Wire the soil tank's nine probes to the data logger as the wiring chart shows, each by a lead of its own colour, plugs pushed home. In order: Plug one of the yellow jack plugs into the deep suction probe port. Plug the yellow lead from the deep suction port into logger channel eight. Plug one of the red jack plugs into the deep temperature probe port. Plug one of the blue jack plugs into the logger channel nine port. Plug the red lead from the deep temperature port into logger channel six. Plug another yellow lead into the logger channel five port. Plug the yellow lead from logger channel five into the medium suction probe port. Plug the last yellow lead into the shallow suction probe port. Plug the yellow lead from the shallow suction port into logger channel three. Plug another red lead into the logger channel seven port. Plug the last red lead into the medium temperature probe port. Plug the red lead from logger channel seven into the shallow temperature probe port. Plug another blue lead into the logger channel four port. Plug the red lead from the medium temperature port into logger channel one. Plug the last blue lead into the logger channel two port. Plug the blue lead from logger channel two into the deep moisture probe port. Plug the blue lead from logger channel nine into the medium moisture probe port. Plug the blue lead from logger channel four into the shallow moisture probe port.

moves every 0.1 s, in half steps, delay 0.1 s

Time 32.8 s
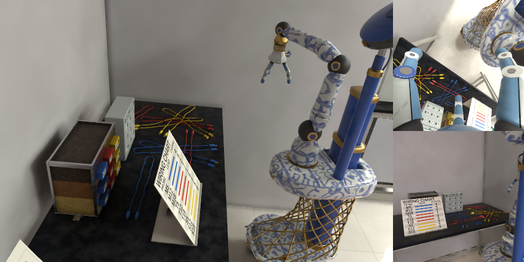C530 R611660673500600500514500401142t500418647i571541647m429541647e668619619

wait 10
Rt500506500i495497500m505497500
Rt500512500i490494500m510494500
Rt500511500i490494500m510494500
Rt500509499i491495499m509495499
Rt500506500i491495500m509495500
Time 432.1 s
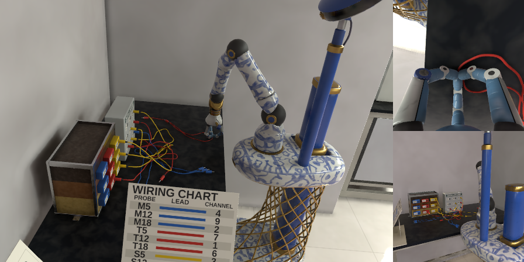C530 R540748659500600500404500529001t500491632i507504632m492503632e553612624

Rt500491502i511506501m490507502
Rt500494501i508504501m493505501
Rt500496501m495504501
hold
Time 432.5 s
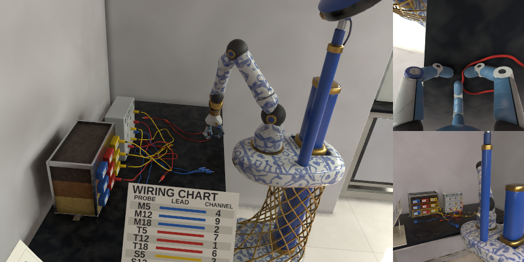C530 R540749659500600500404500529026t500480632i518511632m482510632e553612624

Rt500500501
Rt500505499i496498498m504498498
Rt500508497i492495496m508495496
Rt500508497i491495495m510494495
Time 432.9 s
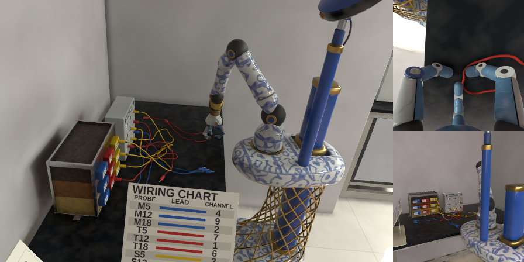C530 R540749659500600500404500529025t500481632i518511631m482511631e553612624

hold
Rt500495503i504502504m496502504
Ri506504506m493504506
Rm492505505
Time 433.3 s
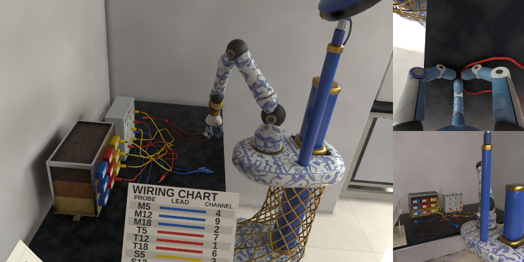C530 R540749659500600500404500529018t500483632i515509632m486508631e553612624

Rt500497501i504502502m494504503
Ri504501502m495503503
Rt500498501
R500502498
Rm497502502
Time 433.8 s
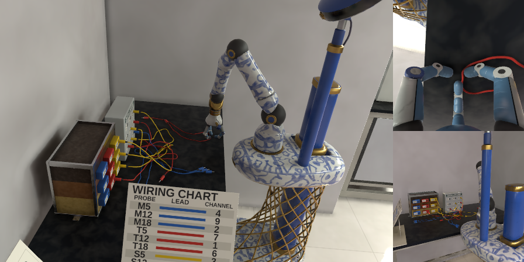C530 R540748659500600500404500529025t500480633i518510633m482510633e553612624

hold
R500490500t500499500
R500468500
R494448502500502500500i501500500m500501500
R482438510498504502500t500501500i499500499m502499499
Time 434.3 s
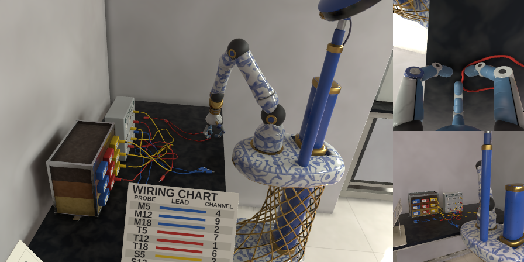C530 R540745659500600500404500529028t500479633i519511634m480511634e555610622

R456452526494510506500
R422476546490518510500i498499499m502499499
R400496559488522512500m501499499
R392502563490522514500
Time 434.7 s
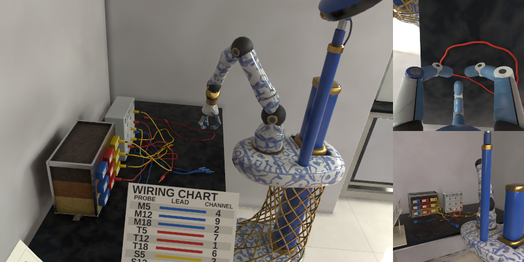C530 R530736664495600496407497537026t500480633i519511633m481511634e556609620

R390500563490524518500
R390500563490524520500
R388502565492524520500e462556542
R388502563492524520500
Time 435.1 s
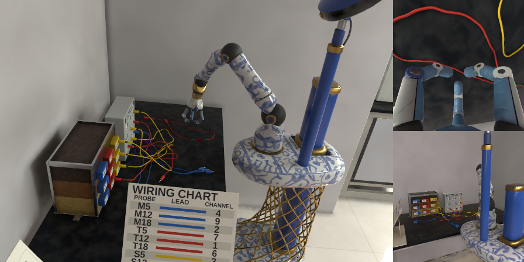C530 R504736679482598489417490555025t500480633i518510633m482510633e545623632

R386502563494526520500
R388502563494526522500
R388504561496524522500
R388504561498524522500
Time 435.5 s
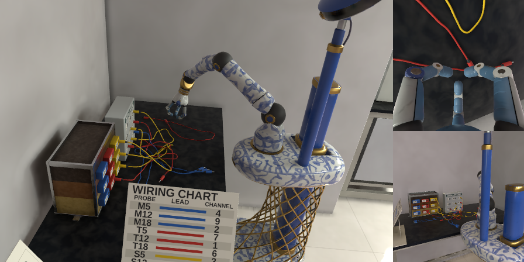C530 R480737693467594489430484570025t500480633i518510633m482510633e538638641

R394502559498524522500
R402502555498522522500
R416502546500520520500
R436502534500516516500
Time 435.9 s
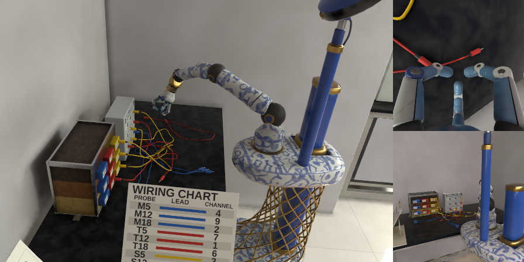C530 R460737704455589492443478579025t500480633i518510633m482510633e536652648

R458500520
R482500510502504506500
hold
hold
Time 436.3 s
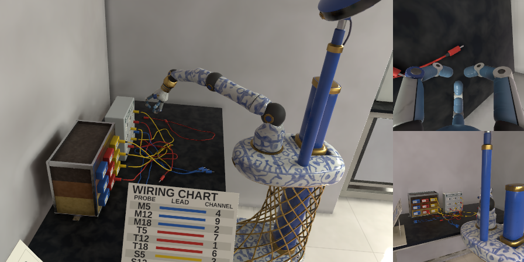C530 R451737709449586496451475583025t500480633i518510633m482510633e535662651

hold
R490508488500504500500
R480516476500510502500
R472522466500514502500
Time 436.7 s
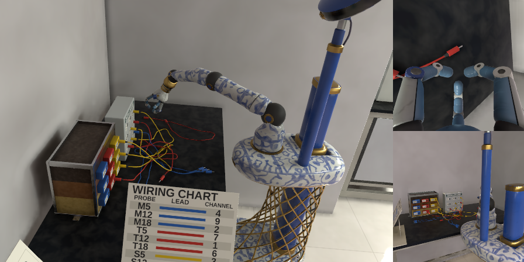C530 R450738707449586497453474584025t500480633i518510633m482510633e534661649

R472524464500514500500
R476528470500510500500
R482530480500508500500
R492528490
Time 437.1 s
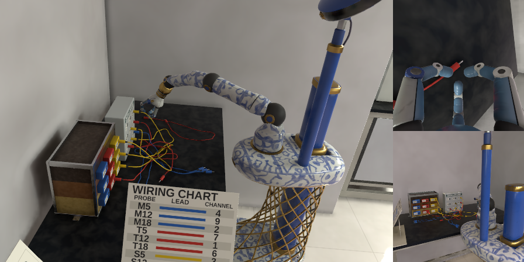C530 R444744701448586502460474588025t500480633i518510633m482510633e530662644

R498524496t500503500i497499500m503499500
R500516500t500505500i495497500m505498500
Rm505497500
R500510504t500504500i496497500m505497500
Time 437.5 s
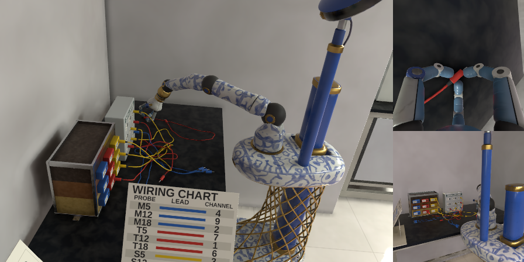C530 R444747700448586502462475589018t500483632i514508633m485509633e530664644

R500510504t500500499i498499499m501499499
R500510502t500502499i495498497m503498497
Rt500502499m503498497
R500510502
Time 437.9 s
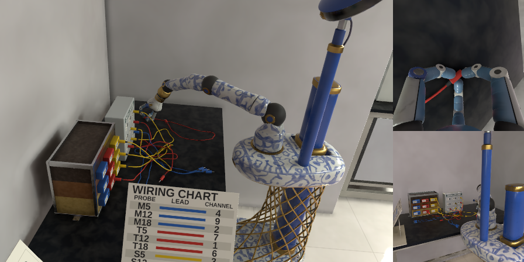C530 R444748700448586502462475589014t500485631i514507633m487508632e530664644

hold
hold
R500506502
R500502502t500501500i497498498
Rt500501500i499499500m501499500
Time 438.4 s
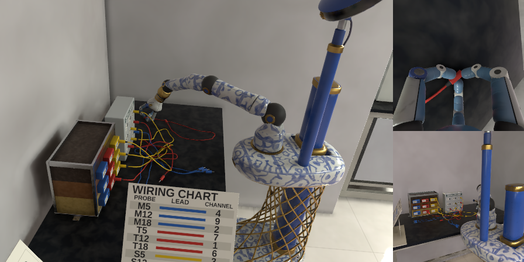C530 R444748700448586502462475589013t500486632i513507632m488507632e530664644

Rt500499500i501500500m499500500
R500502502t500498500i501501500m499501500
Rt500497500i502502500m498501500
Rt500497500i503502500m497501500
